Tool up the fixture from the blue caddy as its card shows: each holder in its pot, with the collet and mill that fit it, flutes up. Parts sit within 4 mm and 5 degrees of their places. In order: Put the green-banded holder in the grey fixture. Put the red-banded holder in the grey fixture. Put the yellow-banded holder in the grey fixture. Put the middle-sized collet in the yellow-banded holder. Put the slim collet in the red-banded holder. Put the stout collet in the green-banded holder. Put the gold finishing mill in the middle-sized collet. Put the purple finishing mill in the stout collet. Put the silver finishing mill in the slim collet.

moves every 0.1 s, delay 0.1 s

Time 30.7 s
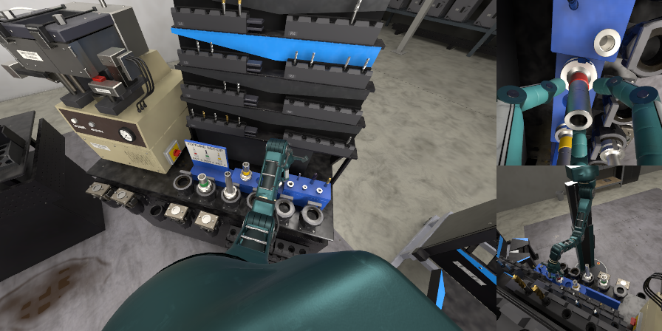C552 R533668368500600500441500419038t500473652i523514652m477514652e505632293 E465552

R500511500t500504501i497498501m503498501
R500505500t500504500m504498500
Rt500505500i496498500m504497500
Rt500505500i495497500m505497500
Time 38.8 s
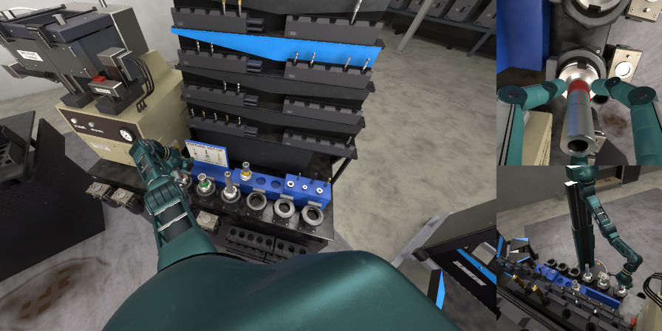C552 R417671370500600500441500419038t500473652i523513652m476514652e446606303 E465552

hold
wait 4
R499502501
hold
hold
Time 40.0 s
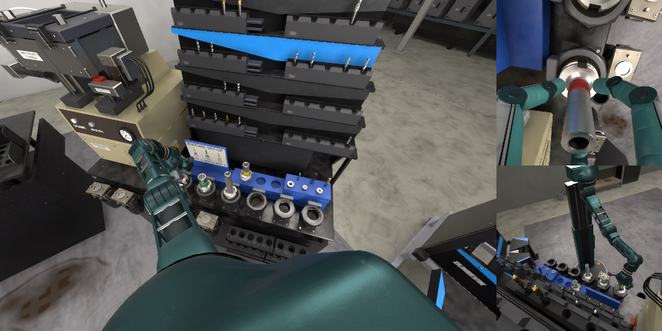C552 R416669370500600500441500419039t500472653i524514653m476514652e445605303 E465552

R500468500
R500461500
R501459500t500498500i502501500m498501501
R509462501t500496500i503502500m497502501
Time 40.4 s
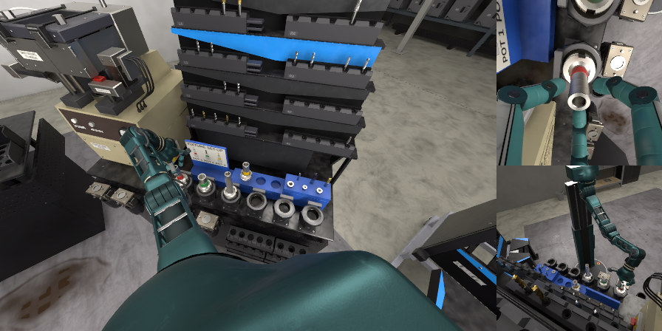C552 R416655370500600500441500419039t500472653i524514653m476514652e446606303 E465552

R520467502m497502500
R536475503
R548482505
R556491506
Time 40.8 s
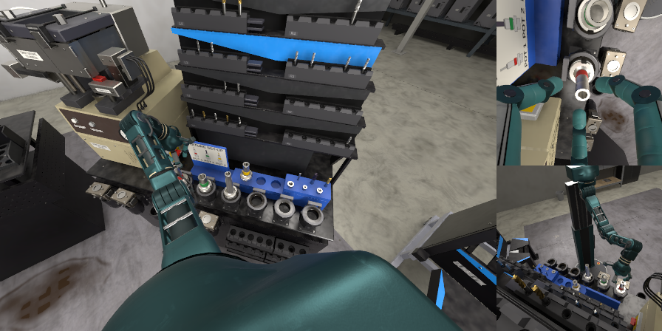C552 R430641371500600500441500419047t500468653i527516653m473516652e452609305 E465552

R558498507
R559505506
R558509506
R557512506
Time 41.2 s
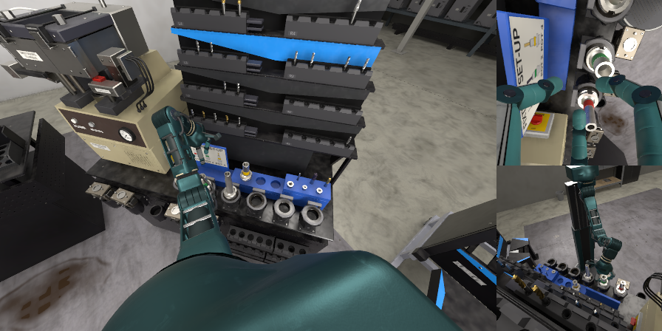C552 R454642374499600500441500419047t500468653i527516653m472516652e465617306 E465552

R557514507
R557515506
R556516506
R552515506
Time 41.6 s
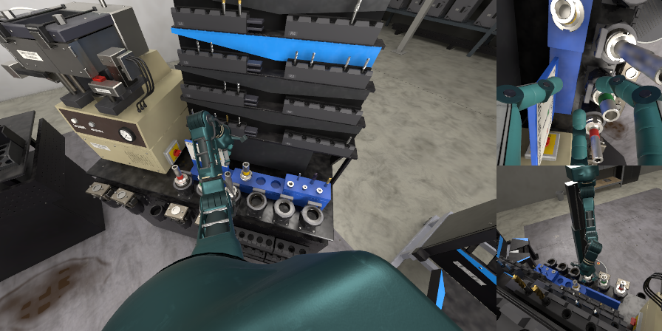C552 R474647376500600500441500419047t500468653i527516653m472516652e475621306 E465552

R546514505
R536512503
R527511502
R517508502
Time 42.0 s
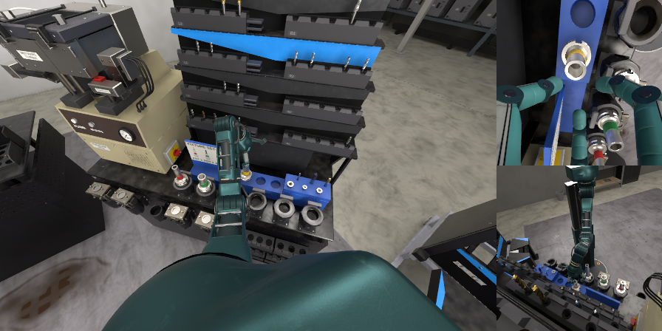C552 R493653378499600500441499419047t500468653i527516653m472516652e487624305 E465552

R510506501
R504503501
hold
hold
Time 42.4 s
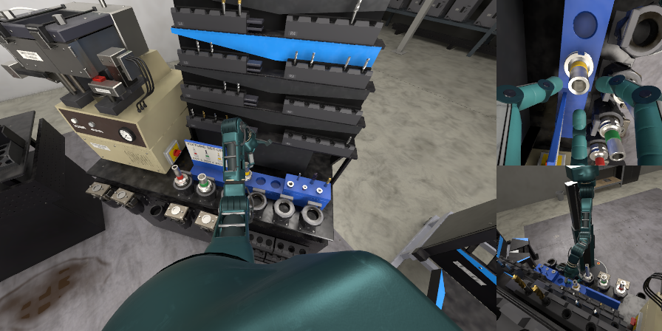C552 R496654378500600500441500419047t500468653i527516653m472516652e488624304 E465552

R499505500
R499510500
R499519500
R500527501
R500532500
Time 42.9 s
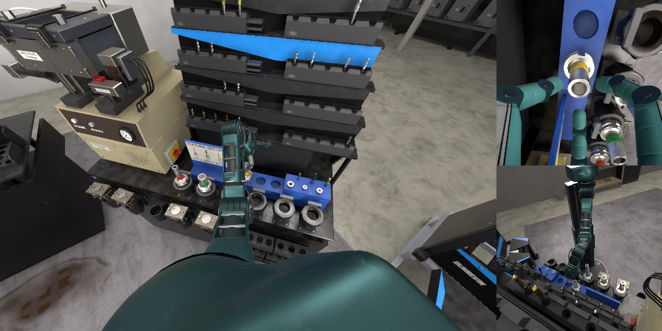C552 R496658378500600500441500419047t500468653i527516653m472516652e488625303 E465552

R500531500t500502500i498499500m502499500
R500528500t500504499i495497499m504498499
R500522500t500503500i498499500m502499500
R500515500t500505500i495497500m504498500
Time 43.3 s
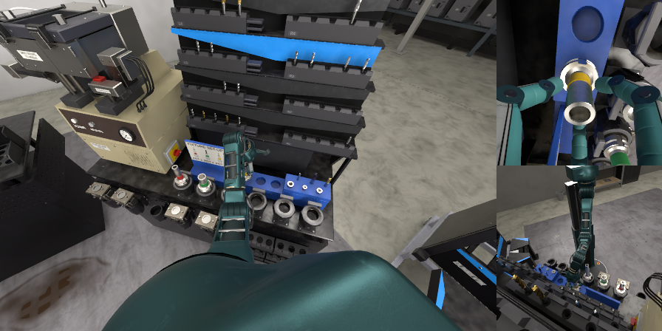C552 R496670378500600499441499419044t500470653i526515653m474515652e488628300 E465552

R500510500t500505500i496498500
Rt500505500i495497500m504498500
Rt500505500i495497500m504498500
Rt500505500i495497500m504498500
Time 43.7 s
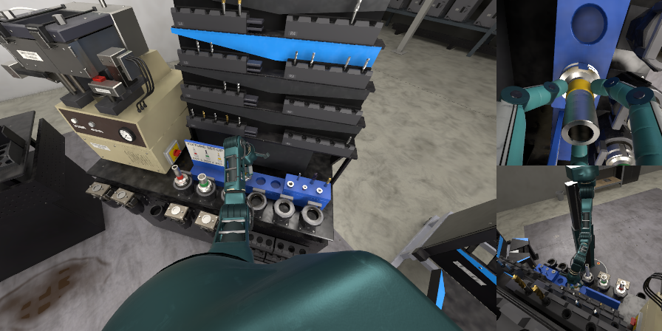C552 R496674378500600500441500419033t500476652i521512653m477513652e488629300 E465552

Rt500505500i500500499m504498500
Rt500500499i500500499m504498500
Rt500507496i489494495m508495496
Rt500517492i477487488m519489489
Rt500520491i473484485m523487486
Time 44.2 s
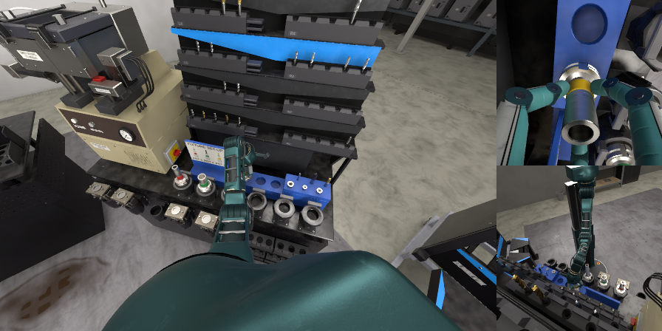C552 R496674378500600500441500419028t500478652i520512653m481511653e488629299 E465552

R500500500i475485485
R500496500t500519491
R500490500
R500479500t500520490i474485484m523487486
R501468499t500523488i471483481m526485483
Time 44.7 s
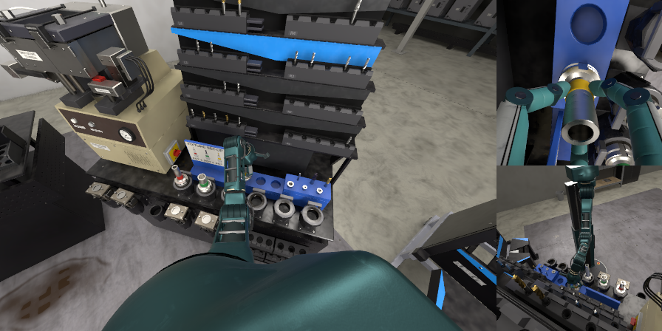C552 R496673378500600499441499419026t500479652i519511652m482510652e488629299 E465552

R503458490t500525486i468481478m529484480
R507457480t500526486i467480477m530483479
R511461468
R515468458
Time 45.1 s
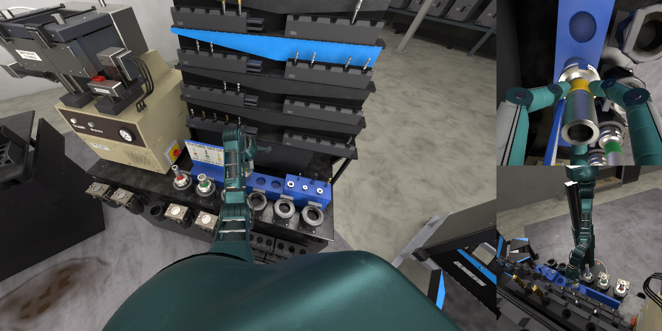C552 R497659374500600500441500419025t500480652i519511652m482510652e489628299 E465552

R517477451
R517486449
R516498452
R514506459
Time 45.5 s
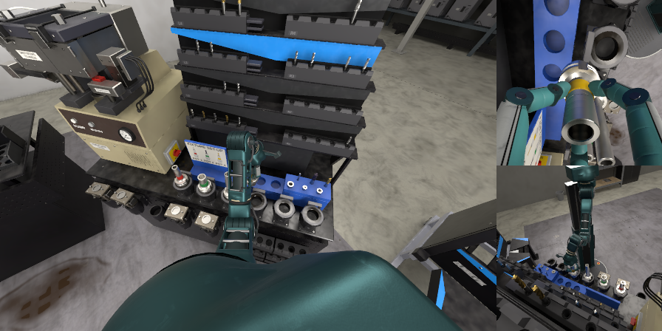C552 R503650356500600501441500419025t500480652i519511653m482510652e492635291 E465552

R509513471
R506516482
R503513492
R502508497
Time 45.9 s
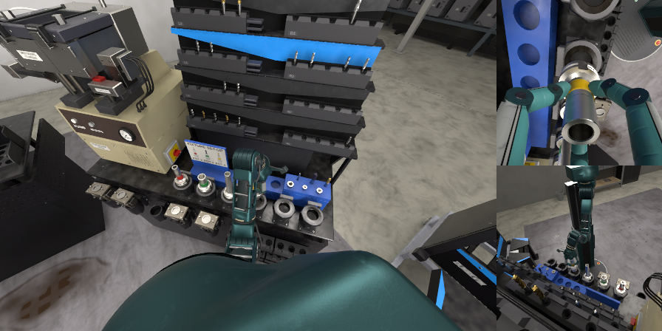C552 R507655344500600500441500419025t500480652i519511653m482510652e493642280 E465552

hold
R500499498
Ri467480476
hold
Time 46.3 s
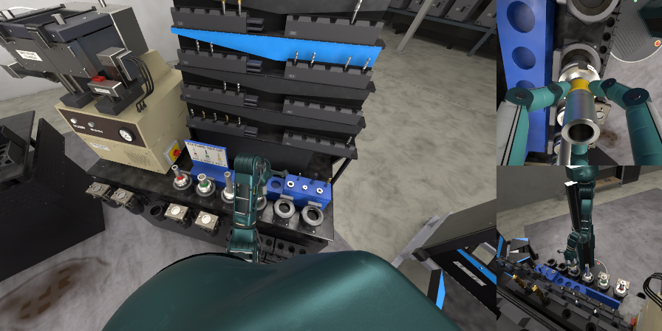C552 R508658343500600500441500419025t500480652i519511653m482510652e494642278 E465552

hold
Ri467480476
R500499500i467480476
R501502500i468480476
R501505500i468480476
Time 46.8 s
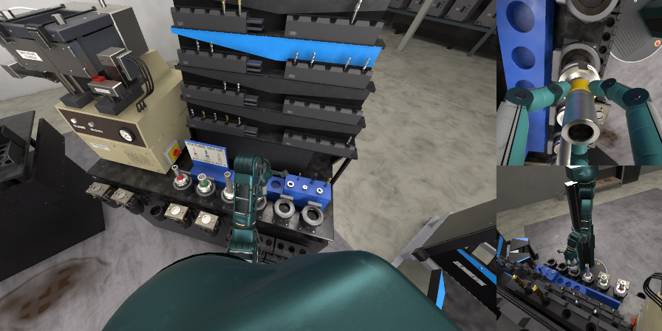C552 R508658343500600500441500419025t500480652i519511653m482510652e494643278 E465552

R501508500i468480476
R500509500i468479476
R500508499i468479476
R500506499i468479476
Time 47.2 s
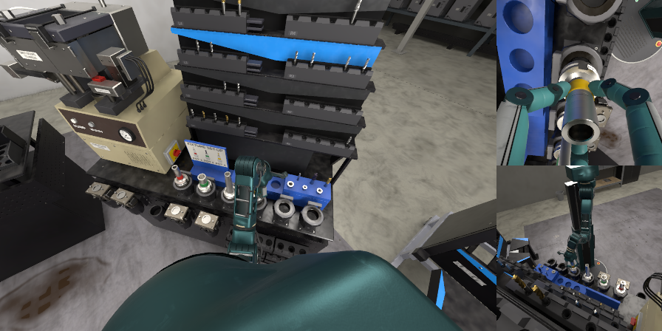C552 R508662344500600500441500419025t500480652i519511653m482510652e493643276 E465552

R500504499i468479476
R500503499i468479476m530484479
R500502499i468479476
R500501499i468479476
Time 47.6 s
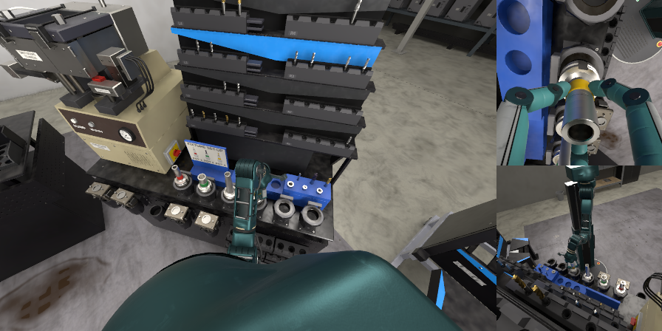C552 R508665344500600500441500419025t500480652i519511653m482510652e493644274 E465552

Ri468479476
Ri468479476
Ri468479476m530484479
Ri468479476m530484479
Ri468479476m530484479
Ri468479476m530484479
R499497498t501526486i468479476m530484479
Rt501526486i468479476m530484479
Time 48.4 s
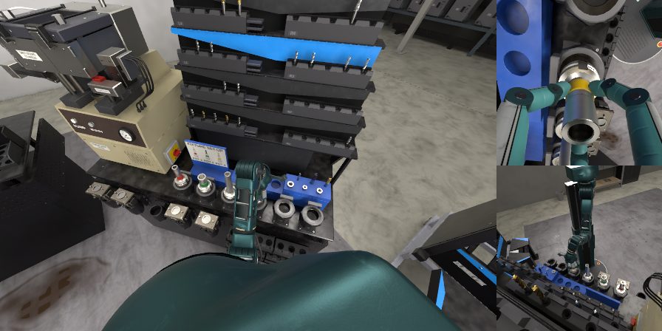C552 R508666344500600500441500419025t500480652i519511653m482510652e493644274 E465552

R500497498t501526486i468479476m530484479
Rt501526486i468479476m530484479
Rt501526486i468479476m530484479
Rt501526486i468479476m530484479
R500501499t501526486i468479476m530484479
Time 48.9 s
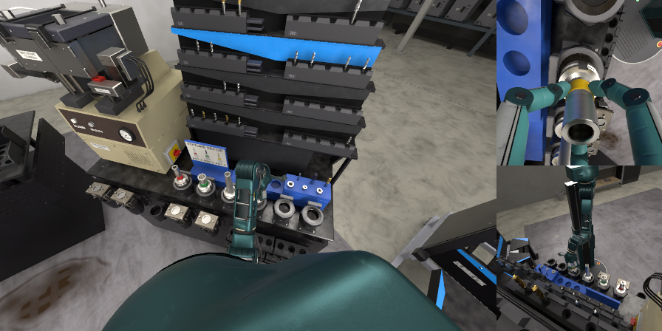C552 R508666343500600500441500419025t500480652i519511653m482510652e493644274 E465552

R500506499t501526486i468478476m530484479
R499509499t501526486i468478476m530484479
R500509499t501526486i468478476m530484479
R500507499t501526486i468478476m530484479
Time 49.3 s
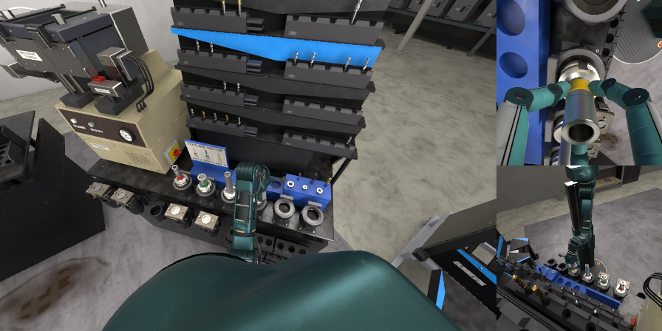C552 R508669343500600500441500419025t500480652i519511653m482510652e493645272 E465552

R500508499t501520490i475483483m524487485
Rt500507497i491494496m509495496
Rt500499500i501500500m499500500
Rt500499500
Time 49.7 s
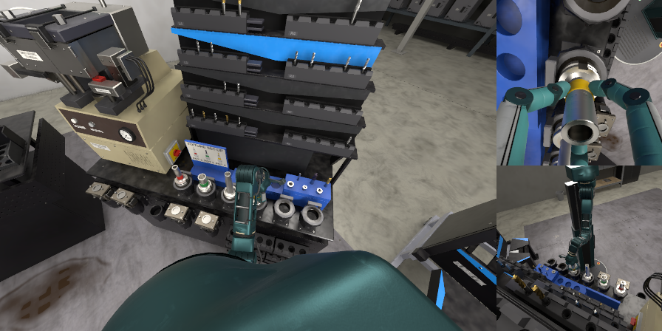C552 R508672344500600500441500419027t500479652i519511653m482511652e493645271 E465552

Rt500499500i501501500m499501500
Rt500499500i502501500m499501500
Rt500495500i506503500m496502500
Rt500492499i506504499m493504499
Rt500494500m494503500
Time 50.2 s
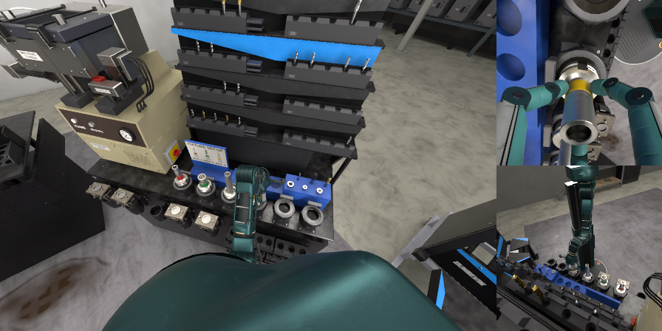C552 R508672344500600500441500419033t500475653i522513653m479512652e493645271 E465552

Rm497502500
hold
hold
hold
R500501500
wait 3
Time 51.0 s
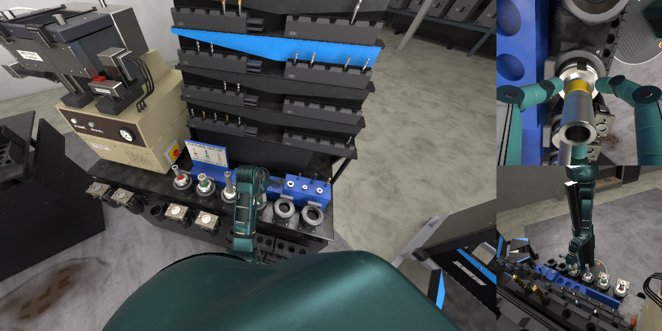C552 R508672344500600500441500419045t500469653i527515652m474515652e493645271 E465552

hold
R500501501
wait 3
R500497500
R500490500
R500479500
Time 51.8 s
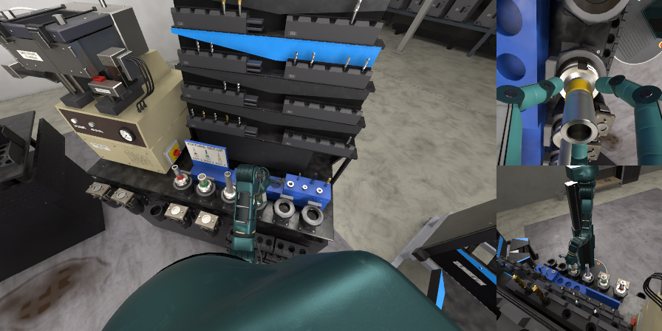C552 R508671344500600500441500419045t500469653i527515652m474515652e493645272 E465552

R500471500
R500466500
R501464500501501499500t500503500i498499500m502499500
R509466500504503499500t500503499i497498499m503498499
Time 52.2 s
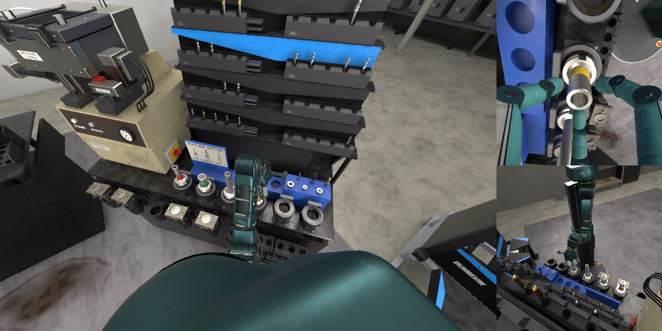C552 R508658344500600500441500419045t500469653i527515652m474515652e494643277 E465552

R519469501507505499500t500511496i488493495m513493495
R533474501510508498500t500501500i500500501m501500500
R544478502512511497500t500507498i493496498m507496498
R551485502512514496500t500495502i504502503m495503503
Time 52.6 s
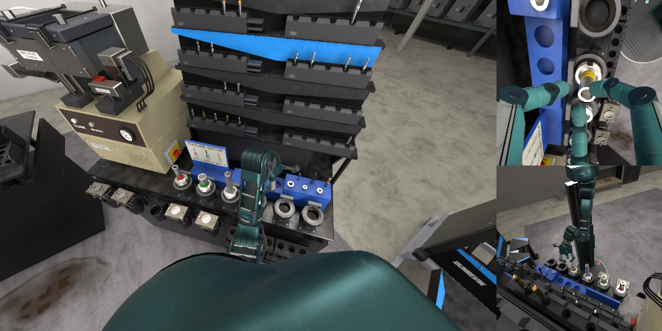C552 R518645345503599512434511426031t500476651i521512651m480512650e497641282 E465552

R554492503512515495500
R554497504511516495500t500495502
R554501504510516496500
R554502504506516498500
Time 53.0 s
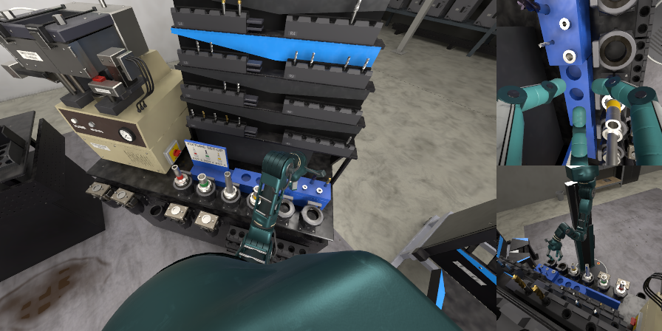C552 R540642346513596526421526445037t500472652i523513652m477513652e503641280 E465552

R555504504502515500500
R555507505497515503500
R553511506493514506500
R546516505490511508500
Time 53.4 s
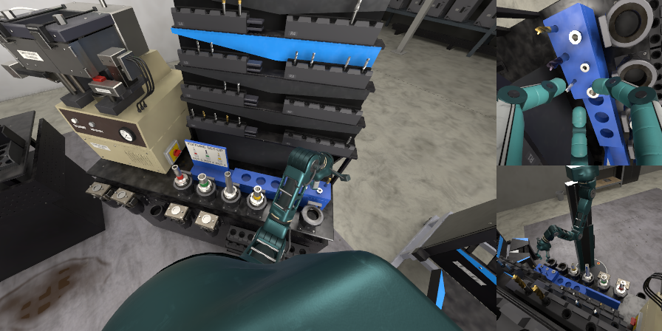C552 R563644348516596523410524463038t500472653i523513653m476514653e512637283 E465552

R537520504489509508500
R525521503489507508500
R516519503490504508500
R507515502492502506500
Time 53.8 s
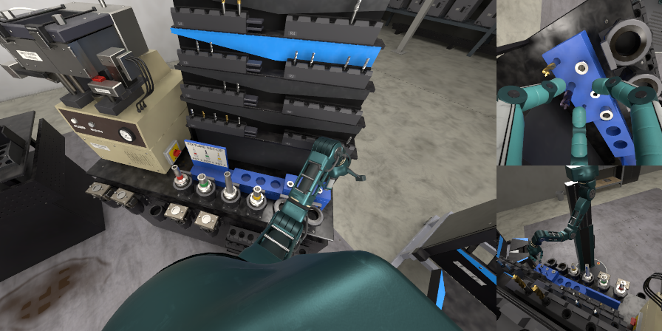C552 R577651349506600507404507472038t500472653i523513653m476514653e523628291 E465552

R503510500495501504500
R500505500498501502500
R500502500
hold
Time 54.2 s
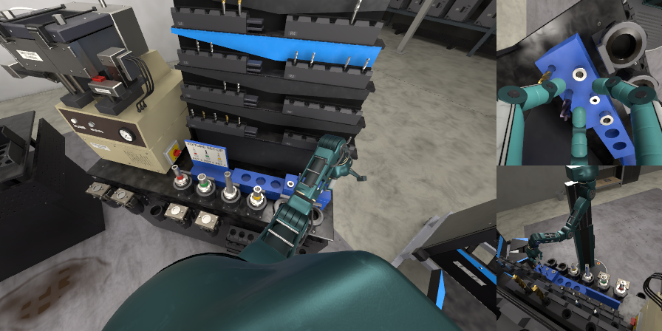C552 R578655349500600500404500473038t500472653i523513653m476514653e527623294 E465552

hold
R499506500
R500514500
R500524500
R500531500t500501500i499500500m501500500
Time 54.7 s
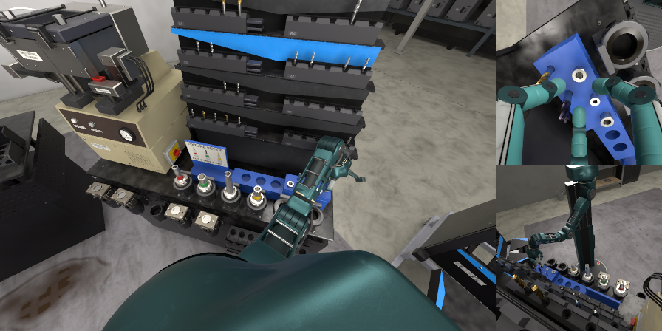C552 R578657349500600501404500473038t500472653i523513653m476514653e526624294 E465552

R500533500t500504498i495497498m505497498
R500528500t500503500i498499500m502499500
R500519500t500505500i496498500m504498500
R500513500500500500500i497498501
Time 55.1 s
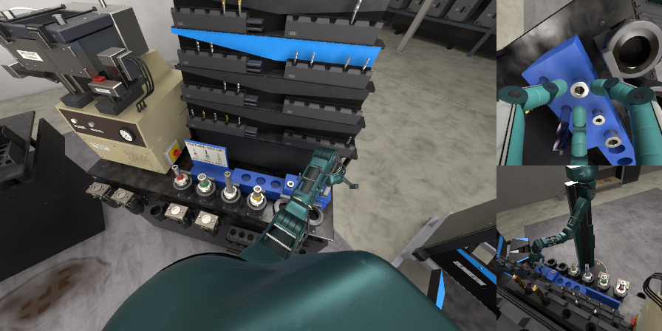C552 R578669349500600500404500473032t500475652i520512652m479512652e525626292 E465552

Rt500505500i496498500m504498500
R500503500t500505500i496498500m504498500
Rt500505500i495497500m504498500
Rt500501500i499499500m501500500
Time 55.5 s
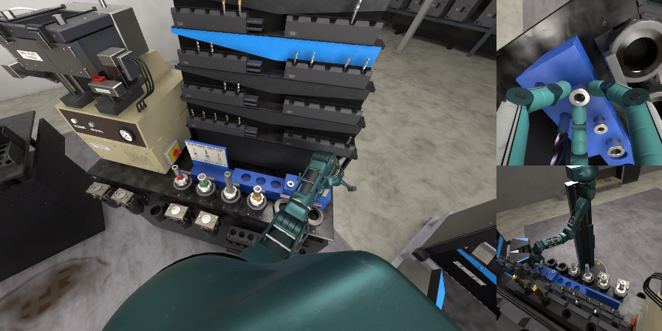C552 R579672349500600500404500473024t500480652i518510653m482511652e524627291 E465552

Rt500503498i494497497m505497497
Rt500507496i490494494m510494495
R500500500t500510495i487493492m513493493
R500496500t500509496i488493494m512493494
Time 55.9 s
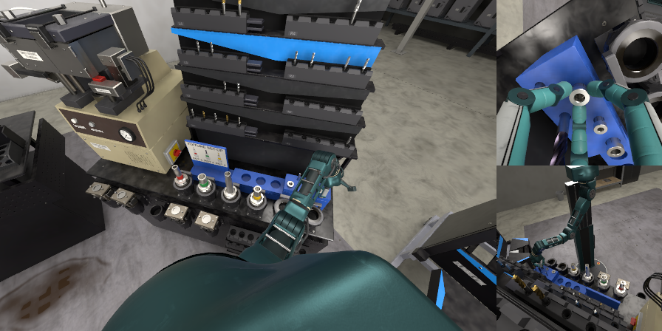C552 R578672349500600500404500473022t500481652i516510652m483510652e524627291 E465552

R499491500
R499482500
R499475500500499500500
R493470500500497500500
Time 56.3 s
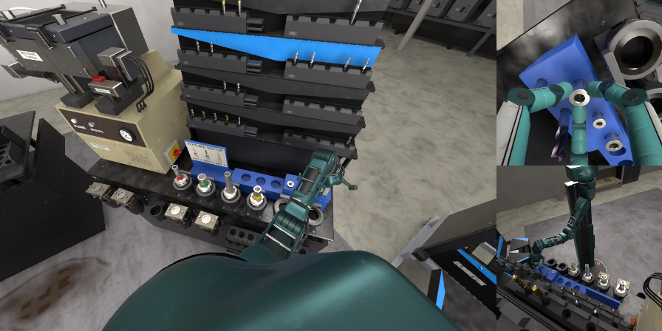C552 R578668349500600500404500473021t500482652i516509652m483510652e525626292 E465552

R485468499500494500500
R473469498500491500500
R463473497499488500500
R454479496499486500500
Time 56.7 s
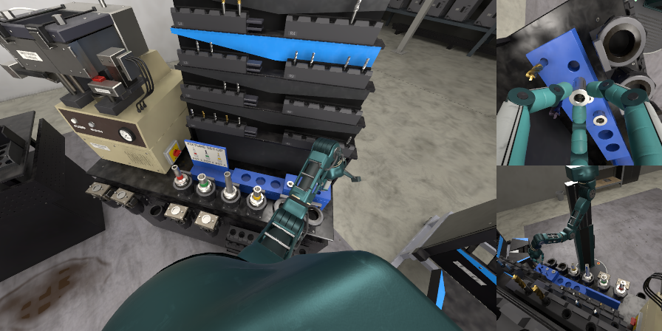C552 R572655349500600501406501466021t500482652i516509652m483510652e523627292 E465552

R449484496499484500500
R447489496499482501500
R446492496499482501500
R446494495500482501500
